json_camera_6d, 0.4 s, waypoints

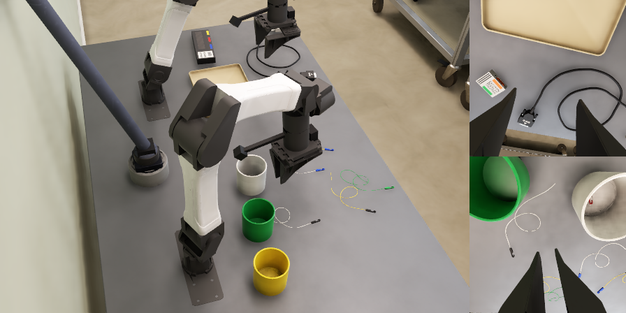R 106 48 1181, 10 68 72, -46 -62 64, 19. L 82 -323 1505, 3 71 71, -28 -67 68, 75. Camera 977, 0 -70 -72
{"right": {"position": [0.106, 0.048, 1.181], "rotation": [-0.885, 0.391, -0.252, -0.455, -0.616, 0.643], "gripper": 0.019}, "left": {"position": [0.082, -0.323, 1.505], "rotation": [-0.958, 0.223, -0.179, -0.284, -0.672, 0.684], "gripper": 0.075}}

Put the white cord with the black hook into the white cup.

{"right": {"position": [0.190, 0.124, 1.177], "rotation": [-0.932, 0.266, -0.248, -0.364, -0.661, 0.656], "gripper": 0.022}, "left": {"position": [0.082, -0.323, 1.505], "rotation": [-0.958, 0.222, -0.179, -0.284, -0.672, 0.684], "gripper": 0.075}}
